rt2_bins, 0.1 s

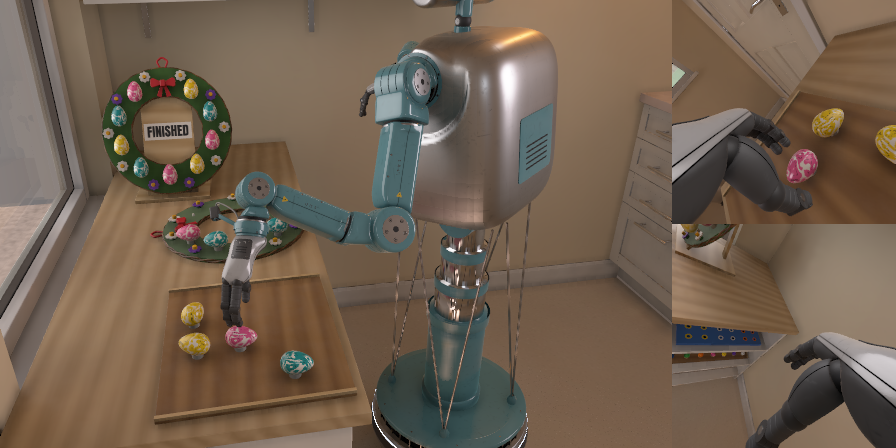R 442 -203 201, 0 0 -100, 100 0 0, 96, tips 15 -12 123, 21 106 124, 4 106 125. L 114 678 86, 1 0 -100, 54 -84 0, 62, tips 15 -8 125, 24 -85 126, 6 -85 126. Base. Camera -621 1267 719, 58 -69 -44, -77 -64 -1

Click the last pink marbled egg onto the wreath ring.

0 128 128 128 128 128 128 0 128 128 128 128 128 128 128 128 128 125 131 126 128 127 136 90 128 128 128 128 128 128 128 128 128 128 128 128
